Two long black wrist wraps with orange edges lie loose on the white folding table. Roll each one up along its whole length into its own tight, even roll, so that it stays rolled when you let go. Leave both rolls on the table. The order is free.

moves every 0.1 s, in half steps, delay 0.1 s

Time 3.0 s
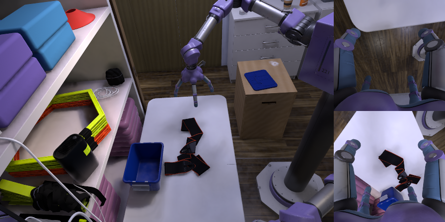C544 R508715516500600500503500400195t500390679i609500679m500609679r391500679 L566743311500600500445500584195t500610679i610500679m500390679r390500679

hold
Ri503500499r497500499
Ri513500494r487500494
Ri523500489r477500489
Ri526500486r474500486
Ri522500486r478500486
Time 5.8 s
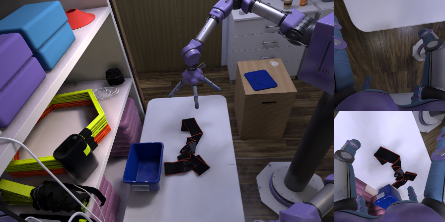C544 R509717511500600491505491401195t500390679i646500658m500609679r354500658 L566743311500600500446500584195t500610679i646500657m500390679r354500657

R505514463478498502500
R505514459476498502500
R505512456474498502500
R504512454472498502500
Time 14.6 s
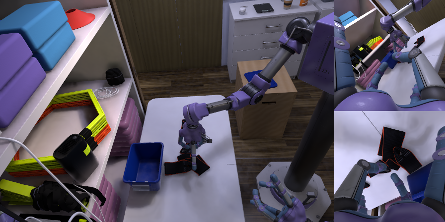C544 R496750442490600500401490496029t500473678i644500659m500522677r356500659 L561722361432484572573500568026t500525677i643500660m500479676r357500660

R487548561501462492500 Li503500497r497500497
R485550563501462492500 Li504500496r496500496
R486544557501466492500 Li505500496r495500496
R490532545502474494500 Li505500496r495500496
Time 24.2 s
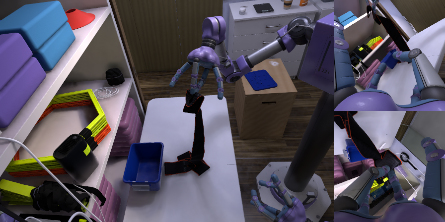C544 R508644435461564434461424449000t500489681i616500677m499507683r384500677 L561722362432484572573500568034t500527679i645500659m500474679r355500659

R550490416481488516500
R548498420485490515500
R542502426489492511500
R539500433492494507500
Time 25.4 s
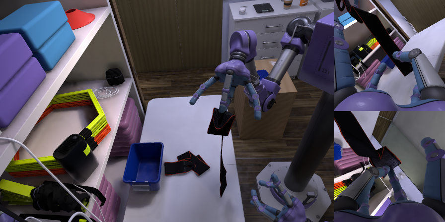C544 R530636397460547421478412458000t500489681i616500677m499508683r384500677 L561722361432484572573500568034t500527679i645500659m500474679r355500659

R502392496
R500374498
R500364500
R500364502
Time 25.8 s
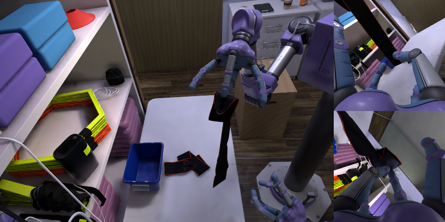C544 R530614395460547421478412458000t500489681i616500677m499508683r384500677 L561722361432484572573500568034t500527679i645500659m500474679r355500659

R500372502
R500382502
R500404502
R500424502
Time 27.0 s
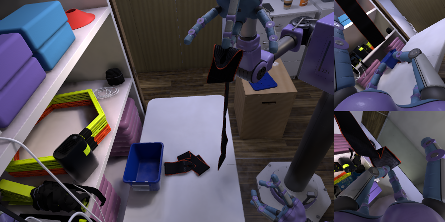C544 R530574396460547421478412458000t500489681i616500677m499508683r384500677 L561722361432484572573500568034t500527679i645500659m500474679r355500659

hold
hold
hold
hold
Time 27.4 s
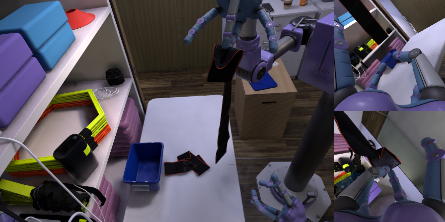C544 R530574396460547421478412458000t500489681i616500677m499508683r384500677 L561722361432485572573500568034t500527679i645500659m500474679r355500659

hold
hold
hold
hold
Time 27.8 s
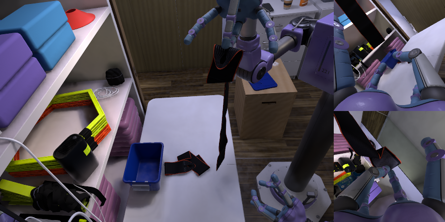C544 R530574396460547421478412458000t500489681i616500677m499508683r384500677 L561722361432484572573500568034t500527679i645500659m500474679r355500659

hold
hold
hold
hold
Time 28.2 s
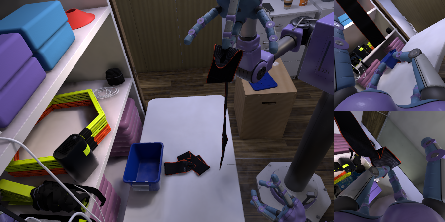C544 R530574396460547421478412458000t500489681i616500677m499508683r384500677 L561722361432484572573500568034t500527679i645500659m500474679r355500659

hold
hold
hold
hold
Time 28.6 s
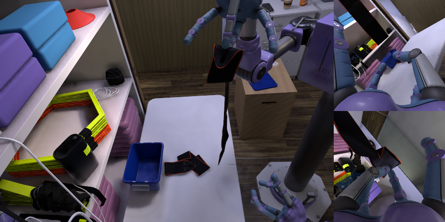C544 R530574396460547421478412458000t500489681i616500677m499508683r384500677 L561722361432484572573500568034t500527679i645500659m500474679r355500659

hold
hold
hold
hold
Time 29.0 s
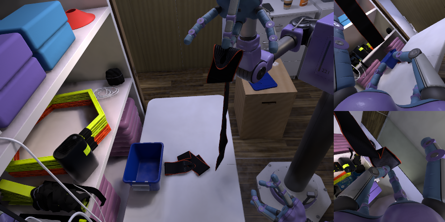C544 R530574396460547421478412458000t500489681i616500677m499508683r384500677 L561722361432484572573500568034t500527679i645500659m500474679r355500659

hold
hold
hold
hold
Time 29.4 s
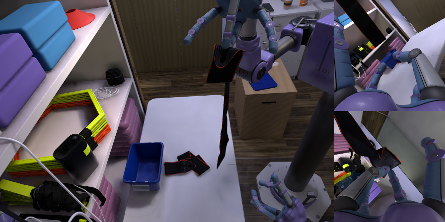C544 R530574396460547421478412458000t500489681i616500677m499508683r384500677 L561722361432484572573500568034t500527679i645500659m500474679r355500659

hold
hold
hold
hold
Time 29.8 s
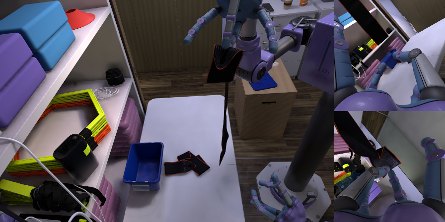C544 R530574396460547421478412458000t500489681i616500677m499508683r384500677 L561722361432484572573500568034t500527679i645500659m500474679r355500659

hold
hold
hold
hold
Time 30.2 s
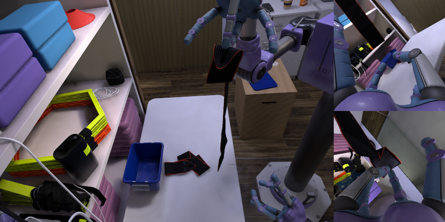C544 R530574396460547421478412458000t500489681i616500677m499508683r384500677 L561722361432484572573500568034t500527679i645500659m500474679r355500659

hold
hold
hold
hold
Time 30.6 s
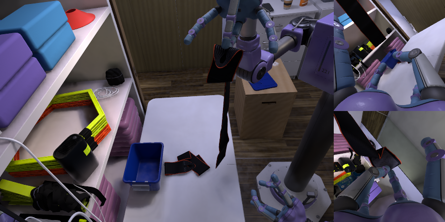C544 R530574396460547421478412458000t500489681i616500677m499508683r384500677 L561722361432484572573500568034t500527679i645500659m500474679r355500659

hold
hold
hold
hold
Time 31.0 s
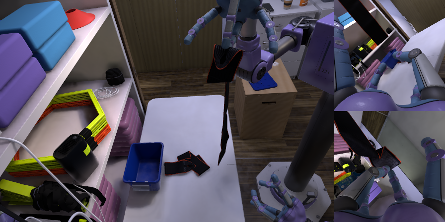C544 R530574396460547421478412458000t500489681i616500677m499508683r384500677 L561722361432484572573500568034t500527679i645500659m500474679r355500659

hold
hold
hold
hold
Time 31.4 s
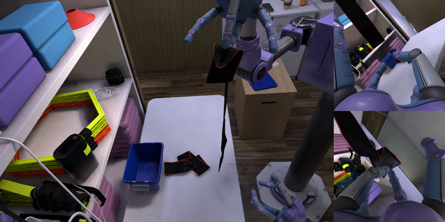C544 R530574396460547421478412458000t500489681i616500677m499508683r384500677 L561722361432484572573500568034t500527679i645500659m500474679r355500659

hold
hold
hold
hold
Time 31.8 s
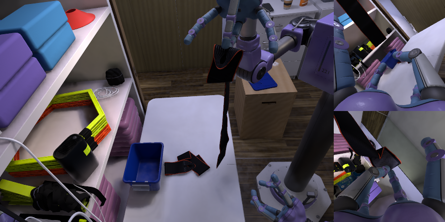C544 R530574396460547421478412458000t500489681i616500677m499508683r384500677 L561722361432484572573500568034t500527679i645500659m500474679r355500659

hold
hold
hold
hold
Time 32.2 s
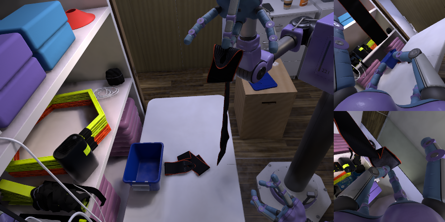C544 R530574396460547421478412458000t500489681i616500677m499508683r384500677 L561722361432484572573500568034t500527679i645500659m500474679r355500659

hold
hold
hold
hold
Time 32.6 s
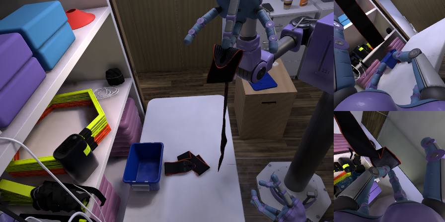C544 R530574396460547421478412458000t500489681i616500677m499508683r384500677 L561722361432484572573500568034t500527679i645500659m500474679r355500659

hold
hold
hold
hold
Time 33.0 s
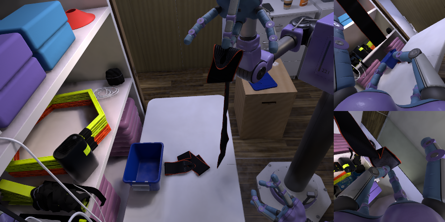C544 R530574396460547421478412458000t500489681i616500677m499508683r384500677 L561722361432484572573500568034t500527679i645500659m500474679r355500659

hold
hold
hold
hold
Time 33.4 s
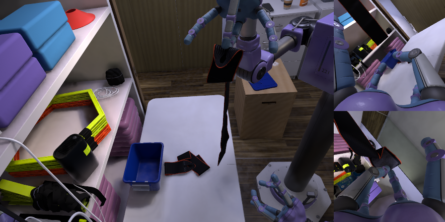C544 R530574396460547421478412458000t500489681i616500677m499508683r384500677 L561722361432484572573500568034t500527679i645500659m500474679r355500659

hold
hold
hold
hold
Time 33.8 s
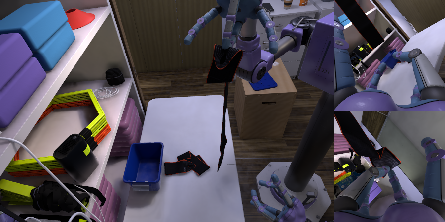C544 R530574396460547421478412458000t500489681i616500677m499508683r384500677 L561722361432484572573500568034t500527679i645500659m500474679r355500659

hold
hold
hold
hold
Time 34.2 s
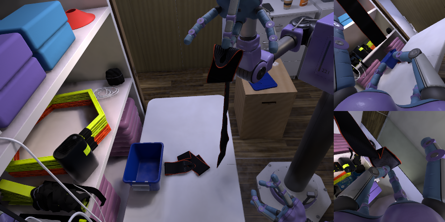C544 R530574396460547421478412458000t500489681i616500677m499508683r384500677 L561722361432484572573500568034t500527679i645500659m500474679r355500659

hold
hold
hold
hold
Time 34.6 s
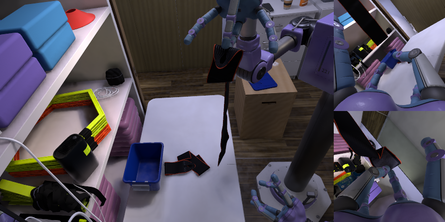C544 R530574396460547421478412458000t500489681i616500677m499508683r384500677 L561722361432484572573500568034t500527679i645500659m500474679r355500659

hold
hold
hold
hold
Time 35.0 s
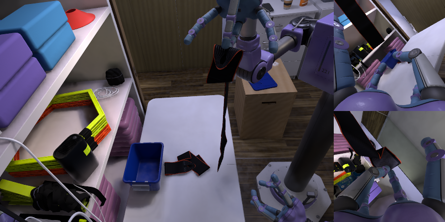C544 R530574396460547421478412458000t500489681i616500677m499508683r384500677 L561722361432484572573500568034t500527679i645500659m500474679r355500659

hold
hold
hold
hold
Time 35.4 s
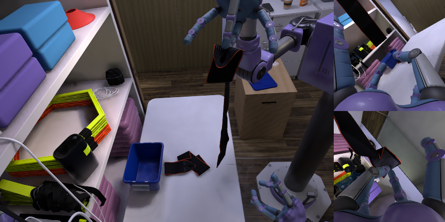C544 R530574396460547421478412458000t500489681i616500677m499508683r384500677 L561722361432484572573500568034t500527679i645500659m500474679r355500659

hold
hold
hold
hold
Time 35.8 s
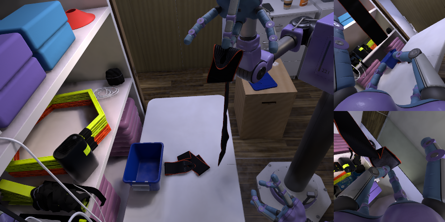C544 R530574396460547421478412458000t500489681i616500677m499508683r384500677 L561722361432484572573500568034t500527679i645500659m500474679r355500659

hold
hold
hold
hold
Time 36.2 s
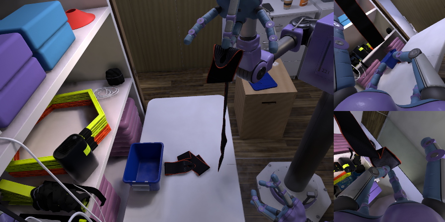C544 R530574396460547421478412458000t500489681i616500677m499508683r384500677 L561722361432484572573500568034t500527679i645500659m500474679r355500659

hold
hold
hold
hold
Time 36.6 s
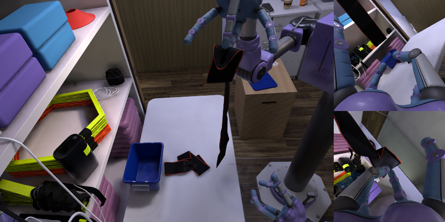C544 R530574396460547421478412458000t500489681i616500677m499508683r384500677 L561722361432484572573500568034t500527679i645500659m500474679r355500659

hold
L498498500t500503500m500496500
R500500502500498500500 L496496502
R498500502500494500500 L492494503500502500500m500497500
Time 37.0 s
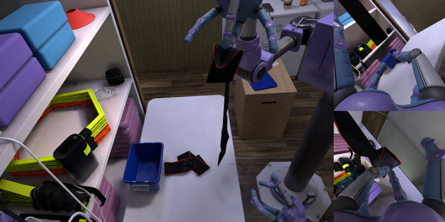C544 R530574396460547421478412458000t500489681i616500677m499508683r384500677 L561722361432485572573500568035t500528679i645500659m500473679r355500659

R496500502500490500500 L490492505
R496500502500486500500 L488490505500504500500
R494498504500484500500 L489488507500504500500
R492498507500480500500 L485486507500504500500
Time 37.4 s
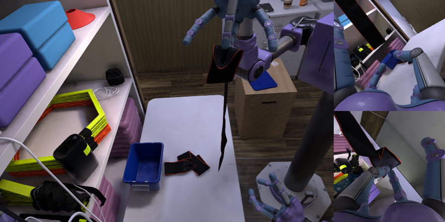C544 R530574396466547419481412457000t500489681i616500677m499508683r384500677 L559721362434484573574500567040t500530679i645500659m500470679r355500659

R492500507498476500500 L483484507500504500500
R492502507498472500500 L481482508500504500500
R490502505500468500500 L483484507500504500500
R489500507500466500500 L483482507500506500500
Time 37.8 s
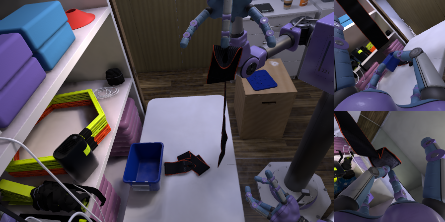C544 R529574397480547414489412454000t500489681i616500677m499508683r384500677 L556717364436484575576500565040t500530679i645500659m500470679r355500659

R487500507498464500500 L483484507500506500500
R487498507498460500500 L481482508500504500500
R486500505500458500500 L481484510500504500500
R486500503500460500500 L481484508500504500500
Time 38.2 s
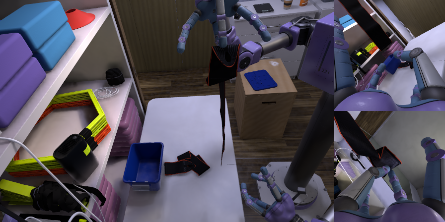C544 R527574398504547412502412453000t500489681i616500677m499508683r384500677 L552714366439484577578500562040t500530679i645500659m500470679r355500659

R486500501498462500500 L483484507500504500500
R488500501498466500500 L483484507500506500500
R490500501498470500500 L481482508
R492500499500474500500 L481482508500504500500
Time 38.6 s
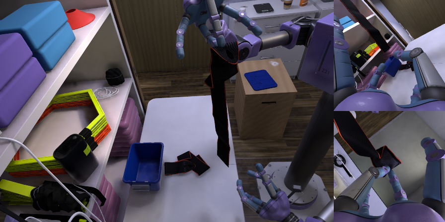C544 R525574399529547416515411456000t500489681i616500677m499508683r384500677 L548710368442484580581500559040t500530679i645500659m500470679r355500659

R494500498500476500500 L483484507500504500500
R494500498500480500500 L485486507500504500500
R494500498500484500500 L487486507498504498500
R496500500500488502500 L489490507
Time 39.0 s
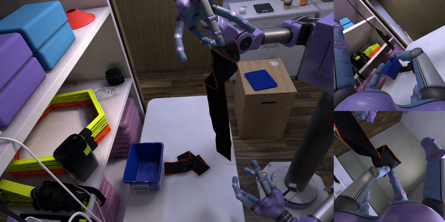C544 R524574399544546423523411460000t500489681i616500677m499508683r384500677 L544707369444484581582500557040t500530679i645500659m500470679r355500659

R498500500500490502500 L490490503500502500500
R498500500500494500500 L492492503
R498500500502496500500 L494496502500502500500
hold
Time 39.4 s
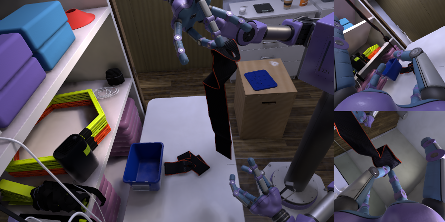C544 R524574399550546427526411462000t500489681i616500677m499508683r384500677 L542705370445485582583500555040t500530679i645500659m500470679r355500659

R500498500
L500498500
hold
hold
